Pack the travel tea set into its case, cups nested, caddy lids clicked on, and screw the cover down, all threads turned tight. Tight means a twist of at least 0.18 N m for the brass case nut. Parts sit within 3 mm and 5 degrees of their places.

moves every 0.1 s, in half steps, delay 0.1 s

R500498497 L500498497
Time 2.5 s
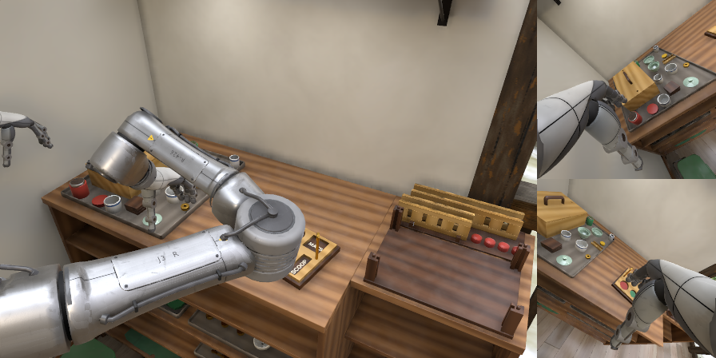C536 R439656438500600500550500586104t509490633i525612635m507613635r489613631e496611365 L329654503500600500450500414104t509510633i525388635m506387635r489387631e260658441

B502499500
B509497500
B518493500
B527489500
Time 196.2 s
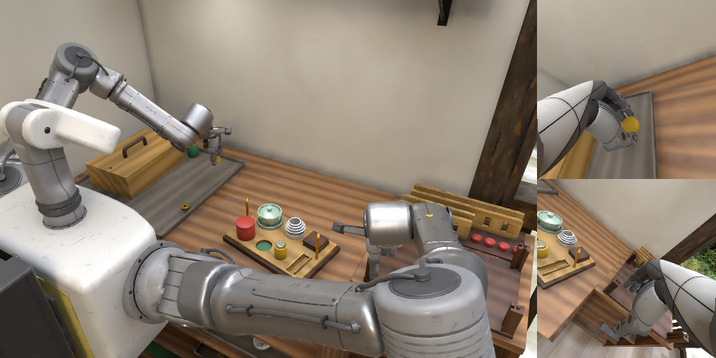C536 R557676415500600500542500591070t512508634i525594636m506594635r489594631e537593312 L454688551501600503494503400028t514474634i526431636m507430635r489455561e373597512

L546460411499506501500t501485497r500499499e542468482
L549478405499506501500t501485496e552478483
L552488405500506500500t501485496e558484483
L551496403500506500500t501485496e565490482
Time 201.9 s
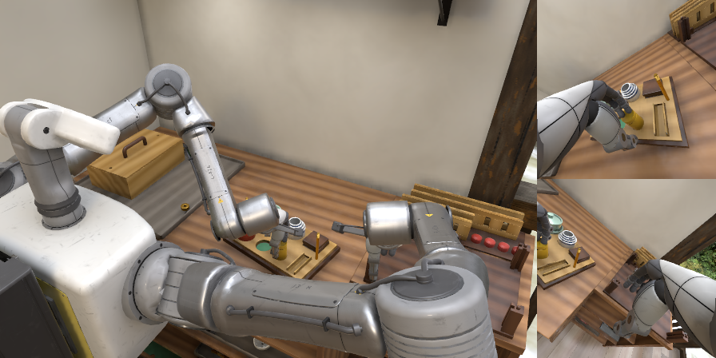C536 R556676415500600500542500591070t512508634i525594636m506594635r489594631e537593312 L503697451502600505476505403043t514479634i526420635m507420634r489457571e441598473

L496530499
Lm500499502
L496520499
L496510499i500498502m500498503
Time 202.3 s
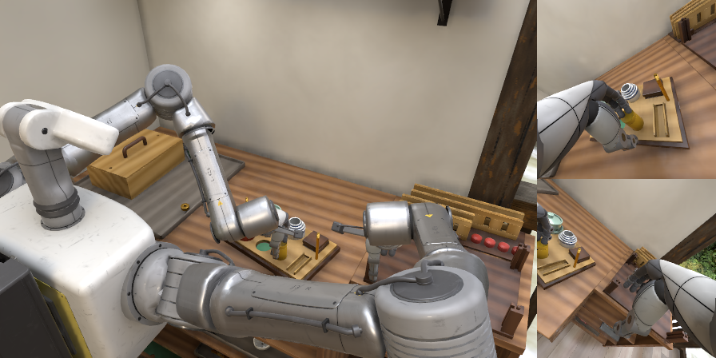C536 R556676414500600500542500591070t512508634i525594636m506594635r489594631e537593312 L503697451502600506476507403042t514479634i526421634m507421634r489457571e442598472

L497496503
L499486510
L502488527
L505494538i500500499m500499500
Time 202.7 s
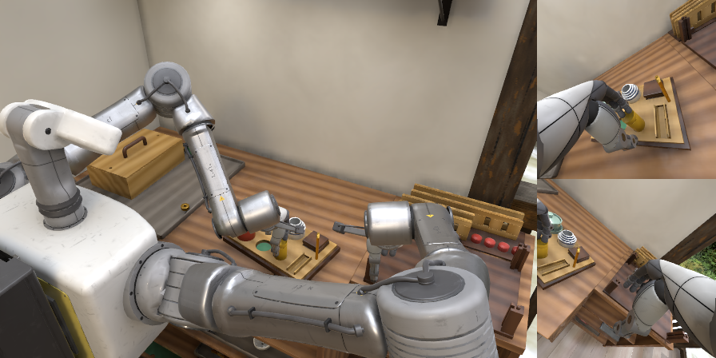C536 R557676415500600500542500591070t512508634i525594636m506594635r489594631e537593312 L504696453501600504476504403044t514479634i526419636m507419637r489457571e441597473

L505508532i500501499m500500499
L502520516m500501499
L500524503m500501499
L499518499
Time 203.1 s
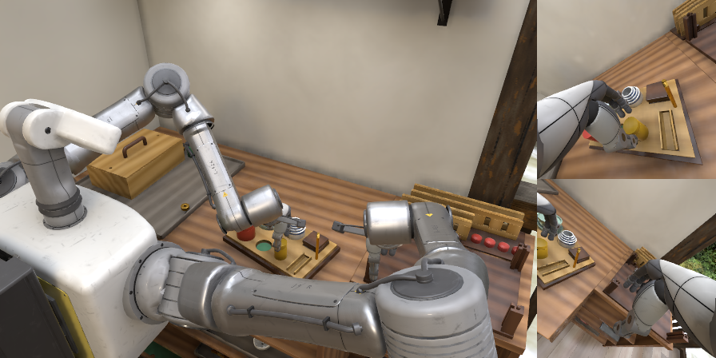C536 R557676415500600500542500591070t512508634i525594636m506594635r489594631e537593312 L505699458500600503476503403043t514479634i526420635m507419636r489457571e439599477

L497510500
hold
hold
hold
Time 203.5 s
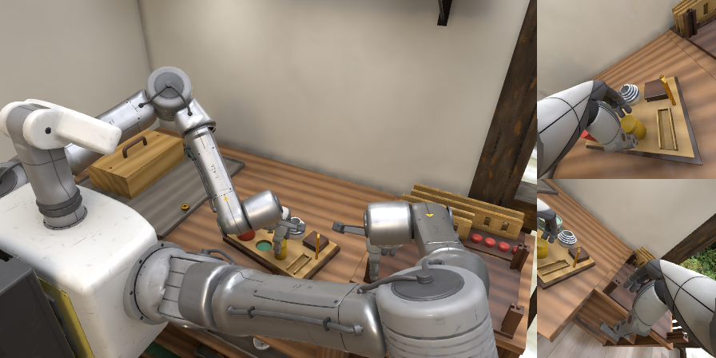C536 R557676415500600500542500591070t512508634i525594636m506594635r489594631e537593312 L505701458501600503476503403043t514479634i526420635m507420635r489457571e440601477

Lt500498500i500502500m500502500
Lt501495500i500505500m500505500
Lt501495500i500505500m500505500
Lt501495500i500505500m500505500
Lt501496500i500505500m500505500
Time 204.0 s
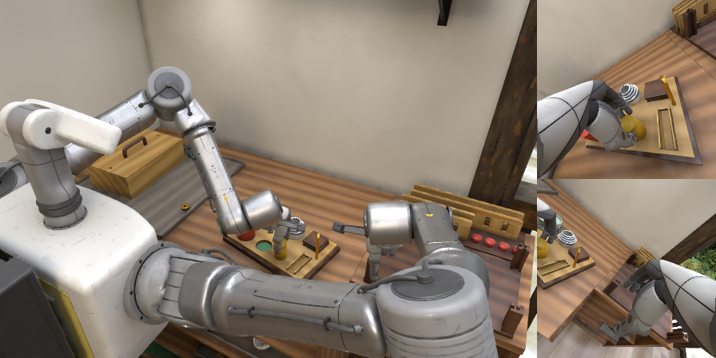C536 R557676415500600500542500591070t512508634i525594636m506594635r489594631e537593312 L505701458501600503476503403034t514475634i526424635m507424635r489457571e440601477

Lt501496500i500505500m500505500
Lt500501500i500505500m500501500
Lt500495499i500502499m500502499
Lt501484496i499505498m500506497r500499498
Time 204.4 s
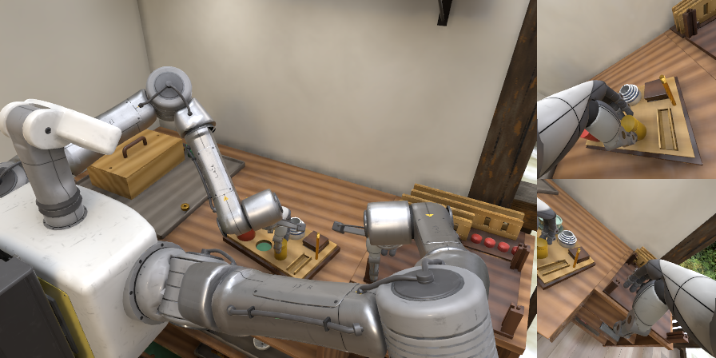C536 R557676415500600500542500591070t512508634i525594636m506594635r489594631e537593312 L505701458501600503476503403030t514475635i526429636m507427636r489457571e440601477

Lt503474493i498509497m500511496r500500497
L497496497t503473492i498512497m499512496r500500497
L497490497t502474492r500500497
L497484500t502475492i498513496m499513495r500500497e498488496
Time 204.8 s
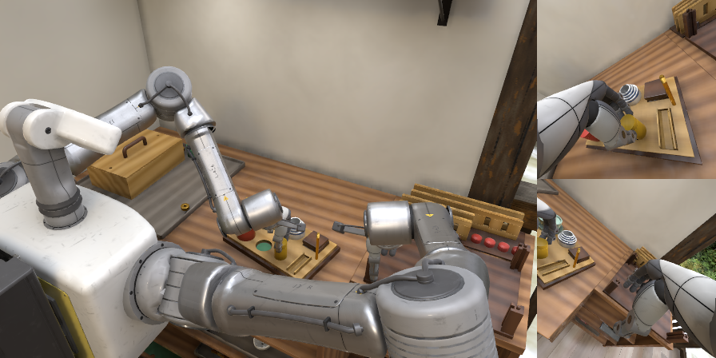C536 R557676415500600500542500591070t512508634i525594636m506594635r489594631e537593312 L505700458500600503476503403027t515471634i526428635m506428635r489457568e440601477

L497480500t502475492r500500497e496484496
L497480500t502475492r500500497
L497486500t502475492r500499497
Lt502475492r500499497
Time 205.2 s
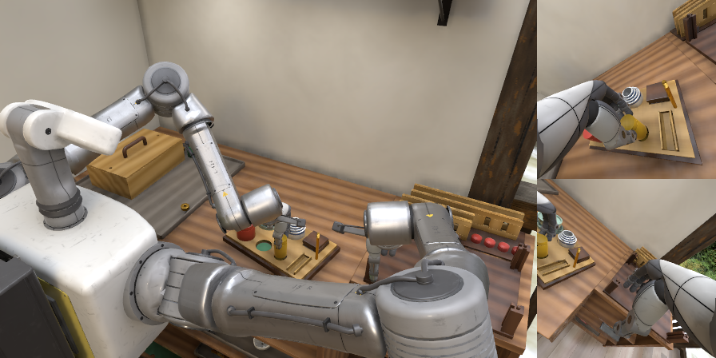C536 R557676415500600500542500591070t512508634i525594636m506594635r489594631e537593312 L505697458501600503476503403027t515471634i525429635m506428635r489456564e439598476

Lt502475492
Lt502475492r500499498
Lt502475492
L498500496t502475492r500499499
L497504494t501475492r500499499
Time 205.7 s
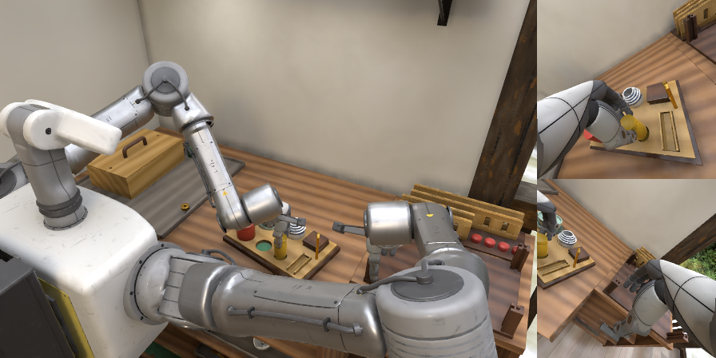C536 R557676415500600500542500591070t512508634i525594636m506594635r489594631e537593312 L505697458501600503476503403027t515471634i525429635m506428635r489455561e439598476

L497506497t501475492
L497508500t501475492
L497508500t501475492
L499510499t501475492
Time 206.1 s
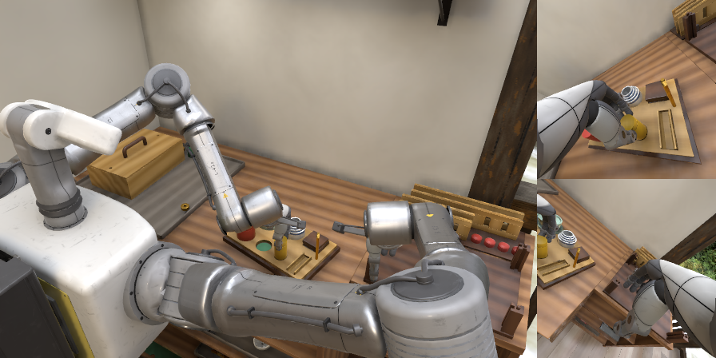C536 R557676415500600500542500591070t512508634i525594636m506594635r489594631e537593312 L505699458500600503476503403027t515471634i525429635m506428635r489454560e439599476

L499510499t501475492
L499508499t501475492
Lt501475492
L496500499t501475492
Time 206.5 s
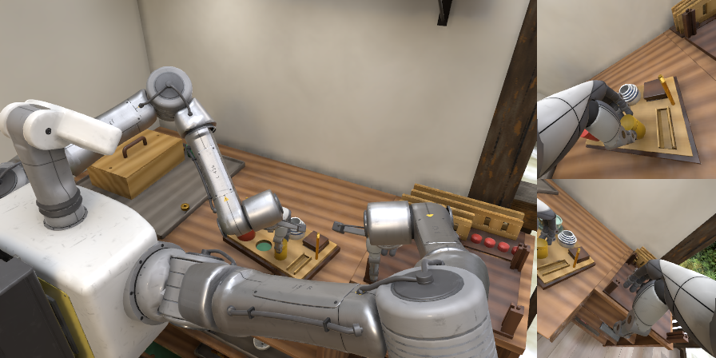C536 R557676415500600500542500591070t512508634i525594636m506594635r489594631e537593312 L505701458500600503476503403027t515471634i525429635m506428635r489454560e440601476

Lt501475492
Lt500475492
Lt500481494i499509497m500509497
Lt500493498i500503499m500503499
Lt500501500i500499500m500499500
L497498500500502500500
Li500499500m500499500
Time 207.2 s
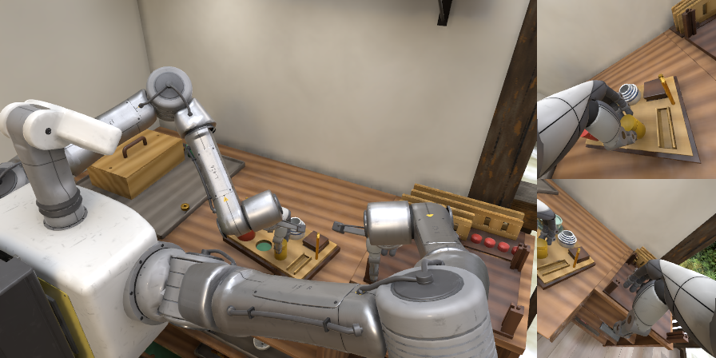C536 R557676415500600500542500591070t512508634i525594636m506594635r489594631e537593312 L505701458501600503476503403029t515473634i526428635m506427635r489454560e440601476

Lt500501500i500499500
Lt500502500i500497500m500497500
Lt499506500i500494500m500493500r500501503
L499496499t499509500i500491500m500490500r500502506
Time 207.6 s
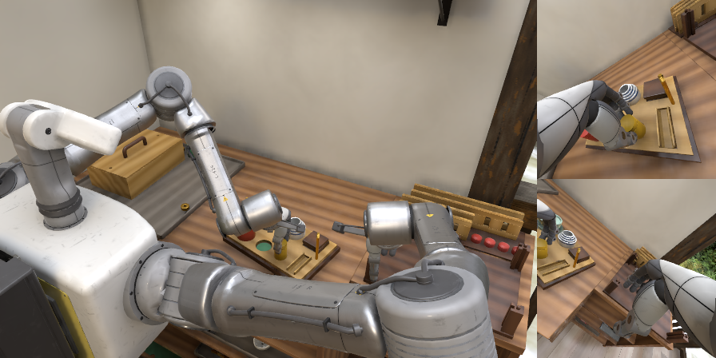C536 R557676415500600500542500591070t512508634i525594636m506594635r489594631e537593312 L505701458500600503475503403032t514474634i526426635m506426635r489454560e440601476

L499484499t499509500i500490500m501491500r500503507
L497468500r500502507
L496442502
L492422506r500500503e475446501
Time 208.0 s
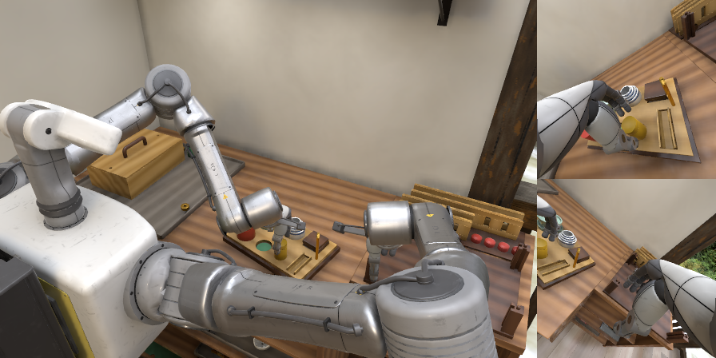C536 R557676415500600500542500591070t512508634i525594636m506594635r489594631e537593312 L505698458500600503475503403052t513484634i526415635m507415635r489457568e439599477

L481410520500498500500e461438509
L470410540500494500500e447440521
L455432565499488499500r500500501e437456534
L443458583499484499500e433470544
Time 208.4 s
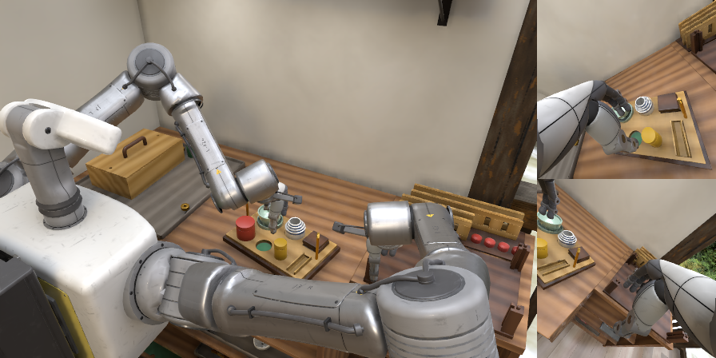C536 R557676415500600500542500591070t512508634i525594636m506594635r489594631e537593312 L502681462501600503477503403054t513485634i526414635m507414635r489457571e431586479

L436482593500484500500
L434496595501484501500
L433504594500484500500
L433504594500482500500e435502543
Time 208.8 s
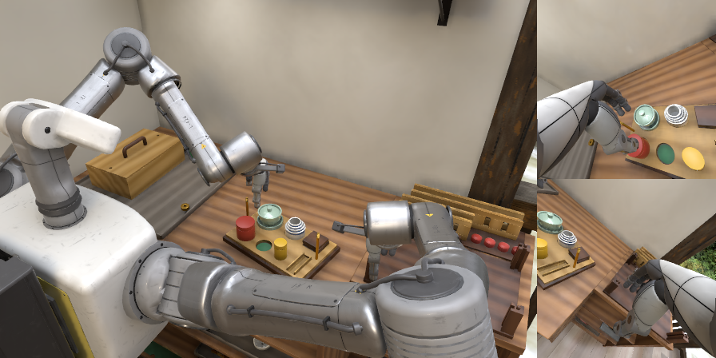C536 R557676415500600500542500591070t512508634i525594636m506594635r489594631e537593312 L490675481501600503488503401054t513485634i526414635m507414635r489457571e416582489

L434502595500482500500e436502538
L433504594500484500500e436506535
L433504594501484499500e434510534
L434504595503484500500e436510530
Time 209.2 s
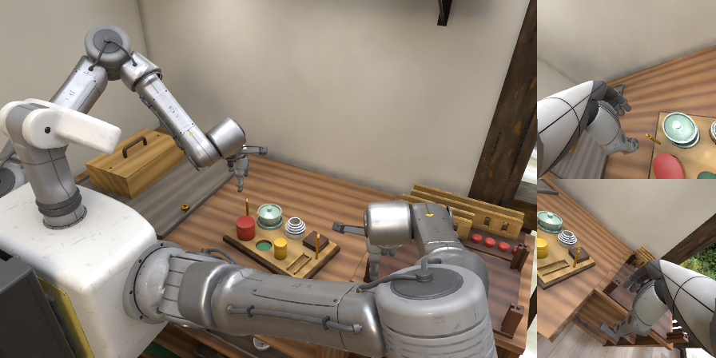C536 R557676415500600500542500591070t512508634i525594636m506594635r489594631e537593312 L476677501501600502500502400054t513485634i526414635m507414635r489457571e401583498

L434502595501482499500e438512527
L434502595501482499500e440512525
L433502594500484500500e441514521
L434504592500484500500e445516520
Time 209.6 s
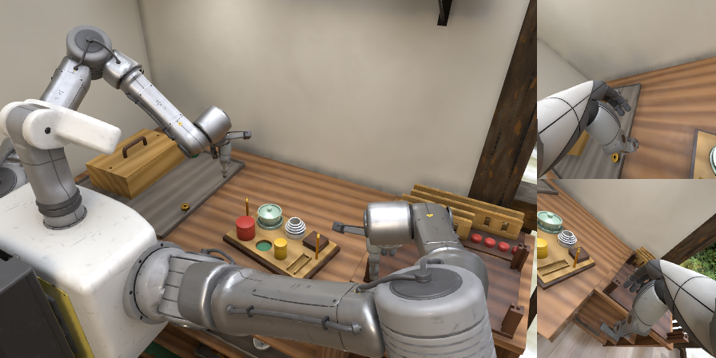C536 R557676415500600500542500591070t512508634i525594636m506594635r489594631e537593312 L463678521502600503513502401054t513485634i526414635m507414635r489457571e387585504

L436504593501484499500e448516517
L434502595503484500500e454516514
L433504594503484500500e455518512
L433502594501482499500e461520512
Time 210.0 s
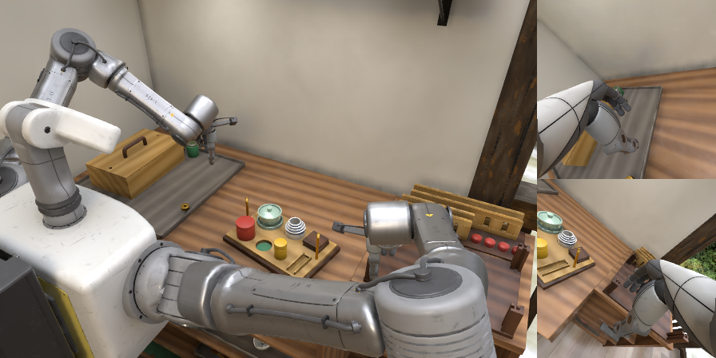C536 R557676415500600500542500591070t512508634i525594636m506594635r489594631e537593312 L450679541502600503524502403054t513485634i526414635m507414635r489457571e375588508

L434502595501482499500e465520511
L433504594501484499500e471522511
L434504592501484499500e476524510
L436502593501484499500e480522509
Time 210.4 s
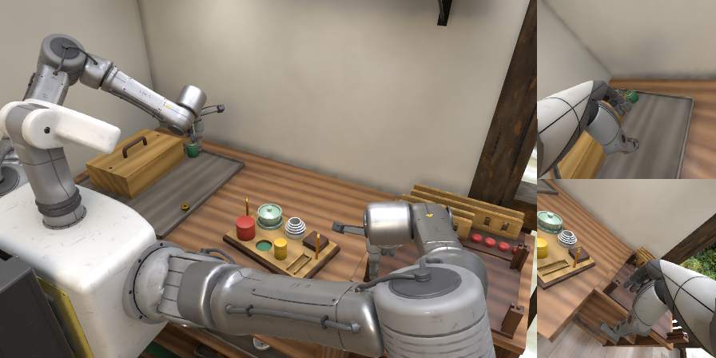C536 R557676415500600500542500591070t512508634i525594636m506594635r489594631e537593312 L436680561502600503536502407054t513485634i526414635m507414635r489457571e366591510

L436502593503484500500e489524509
L434502595503482500500e492526509
L433504594501482499500e499532513
L433502594501484499500e506534514
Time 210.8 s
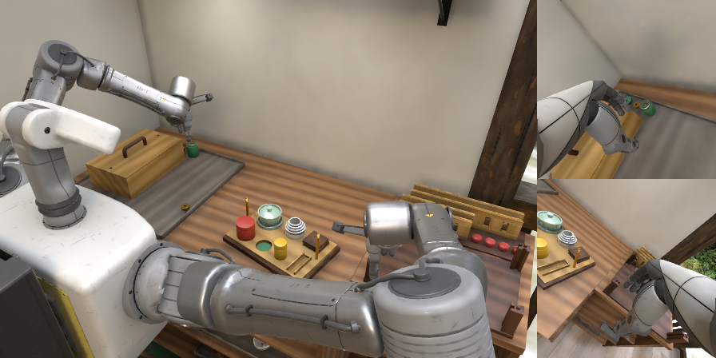C536 R557676415500600500542500591070t512508634i525594636m506594635r489594631e537593312 L423681581502600503547502412054t513485634i526414635m507414635r489457571e363596512

L436504593503484500500e513538512
L436506593503484500500e522546515
L438514591504484498500e530554518
L443528586504484498500
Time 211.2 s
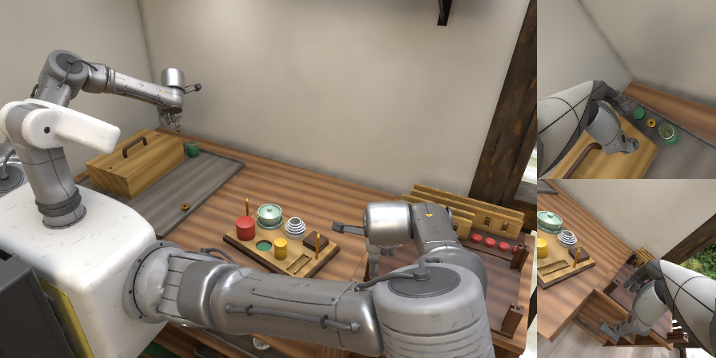C536 R557676415500600500542500591070t512508634i525594636m506594635r489594631e537593312 L409682601502600503557502418054t513485634i526414635m507414635r489457571e364603515

L451552572503486500500
L462574555503490500500
L478588532503494500500
L489588514
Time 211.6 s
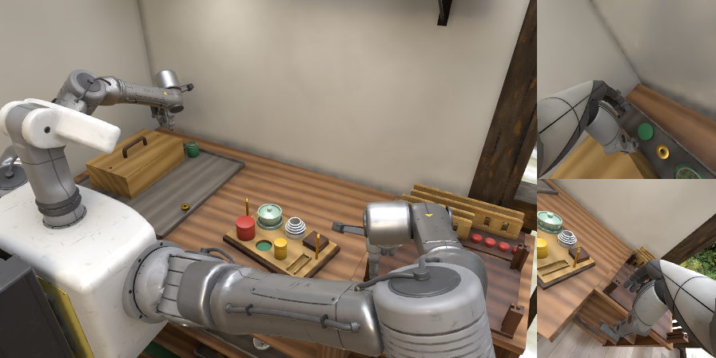C536 R557676415500600500542500591070t512508634i525594636m506594635r489594631e537593312 L399692617502600504565502424054t513485634i526414635m507414635r489457571e372619518

L497570503
L501546499e524538498
L501520496
L501504496
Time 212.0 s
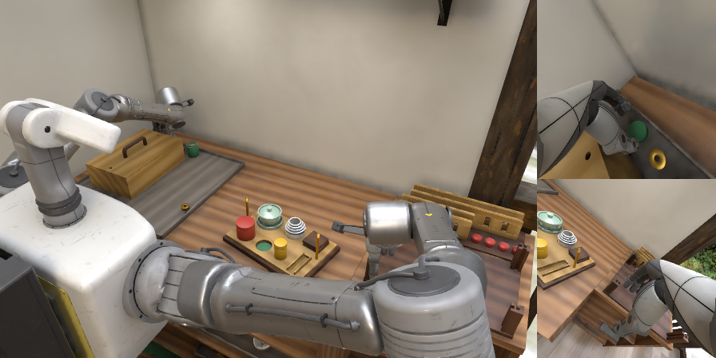C536 R557676415500600500542500591070t512508634i525594636m506594635r489594631e536593312 L397707619502600505566502425054t513485634i526414635m507414635r489457571e376631518

hold
hold
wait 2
L498498496
L500498494
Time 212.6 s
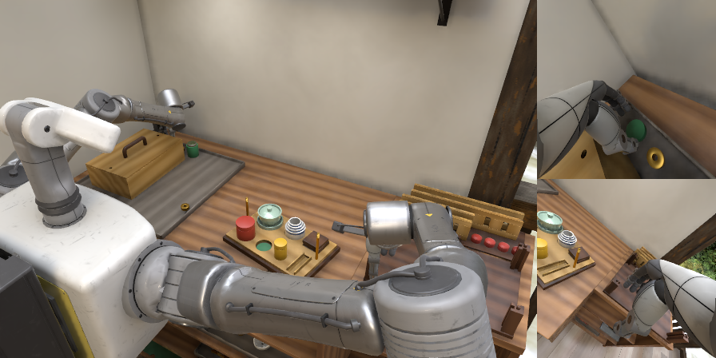C536 R557676415500600500542500591070t512508634i525594636m506594635r489594631e537593312 L398707619502600505566503425054t513485634i526414635m507414635r489457571e376631518

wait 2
L497498497
hold
L497502497
L497508497
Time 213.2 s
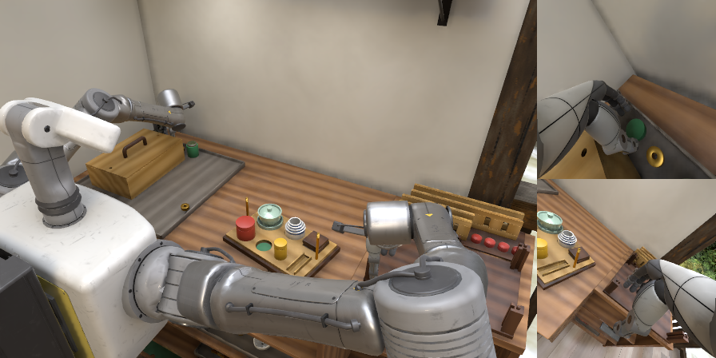C536 R557676415500600500542500591070t512508634i525594636m506594635r489594631e537593312 L398707619502600505566503425054t513485634i526414635m507414635r489457571e376630518

L497518497
L497528497
L497530497
L497524497
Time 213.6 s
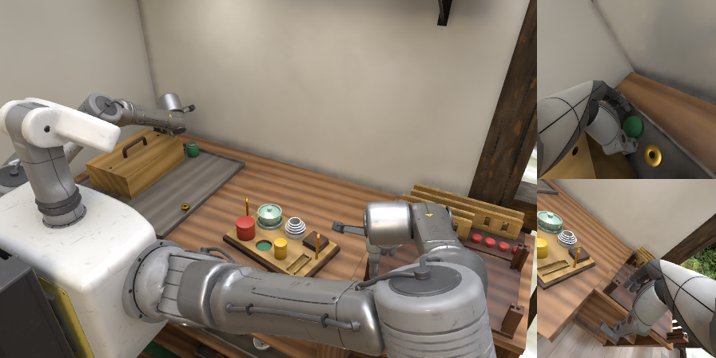C536 R557676415500600500542500591070t512508634i525594636m506594635r489594631e537593312 L398712619502600505566502425054t513485634i526414635m507414635r489457571e377634518

L498514496
hold
L497502497
hold
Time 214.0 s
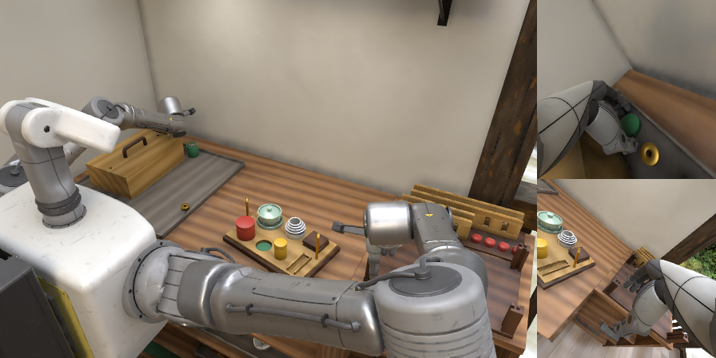C536 R557676415500600500542500591070t512508634i525594636m506594635r489594631e537592312 L398714619502600505566502425054t513484634i526414635m507414635r489457571e377636518

hold
Lt501496500i500503500m500503500
Lt501495500i500505500m500505500
Lm500505500
Lt501495500i500505500m500505500
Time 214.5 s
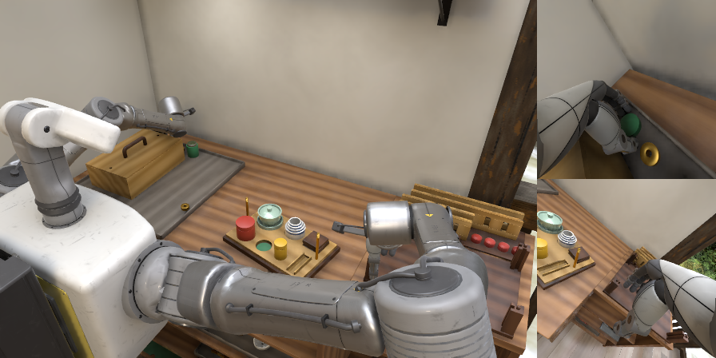C536 R557676415500600500542500591070t512508634i525594636m506594635r489594631e537593312 L398714619503600505566502425051t513484634i526417635m507417635r489457571e377636518

Lt501495500i500504500m500505500
Li500504500m500505500
Lt501495500i500504500m500505500
Lt501494500i500504500m500505500
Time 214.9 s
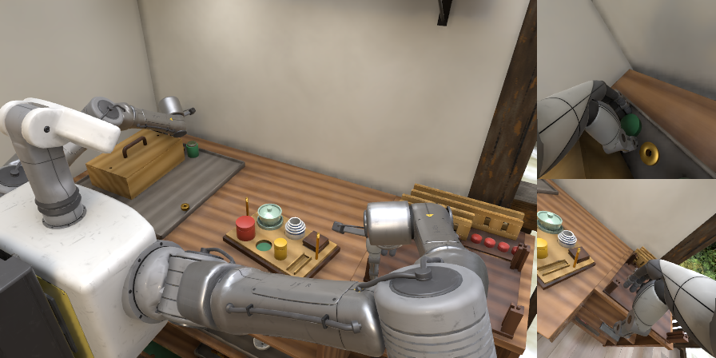C536 R557676415500600500542500591070t512508634i525594636m506594635r489594631e537593312 L398714619503600505566502425043t513482634i526422635m507423635r489457571e377636518

Lt500499500i500504500m500499500
Lt500497499i499500500m500501499
Lt501491499i499502500m500504499r500499499
Lt501485498i499504499m500507498r500500497
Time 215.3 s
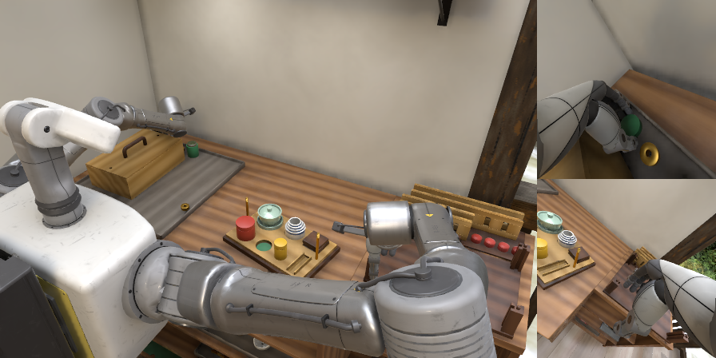C536 R557676415500600500542500591070t512508634i525594636m506594635r489594631e537593312 L398714619503600505566502425041t513482634i525425635m507425635r489457571e377637518

Lt502482497i500506498m500507498r500500497
Lt501483497i500506498r500500497
L496494499t501483497i499507499m499508498r500500497
L496482499t501484497i499507499r500500497
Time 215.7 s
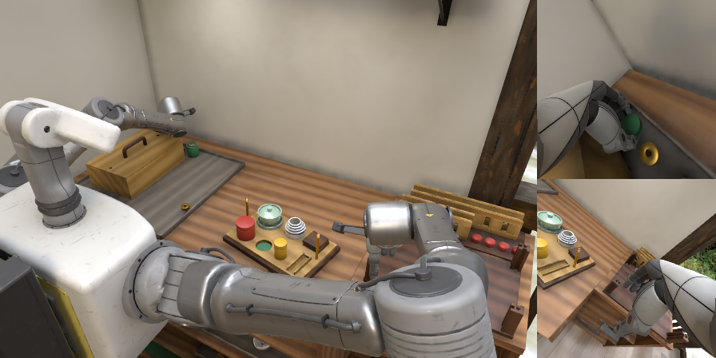C536 R557676415500600500542500591070t512508634i525594636m506594635r489594631e537593312 L398714619503600505566502425038t514480634i526425635m507426635r489457568e377637518

L497458497t501487498i499506499m500507498r500500497
L500432494t500489498m500506498r500499497
L507412490500506500500t500489498r500499497e486438500
L522402483500516500500t500489498r500499497e479420493
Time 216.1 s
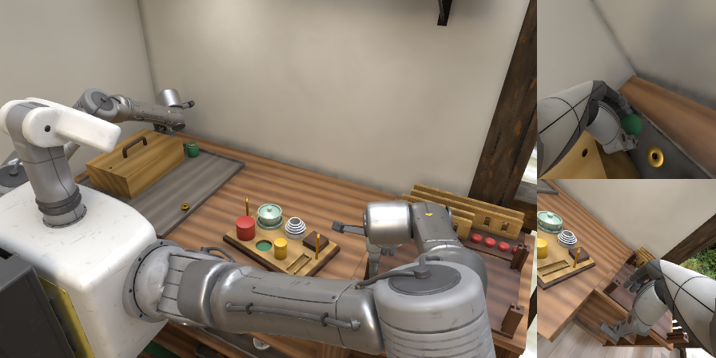C536 R557676415500600500542500591070t512508634i525594636m506594635r489594631e537592312 L398705619502600505565503424038t514480634i526425635m507426636r489456564e375630518

L538414472500526500500t500487498
L550442465499532499500t501486498m500507498r500499498
L557470460499536499500t501484498i499507499
L560486460500540500500t501484497r500498499
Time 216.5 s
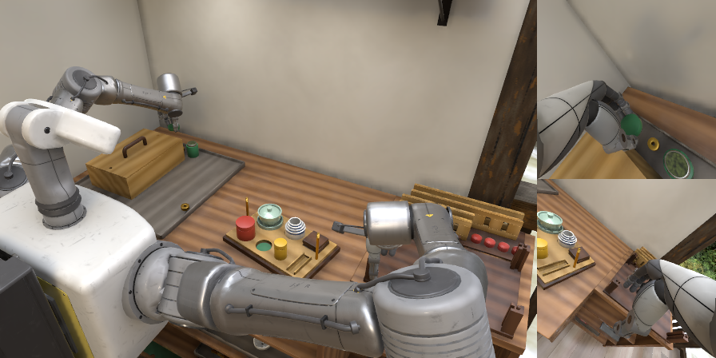C536 R557676415500600500542500591070t512508634i525594636m506594635r489594631e536593312 L407690613503600505550503413038t514480634i526425635m507426635r489455561e368614517

L563496460500540500500t500484497m500508497
L560500460499538499500t500485497i499508498e497486497
L552514466499532499500t500485497
L533538477499522499500t500485498
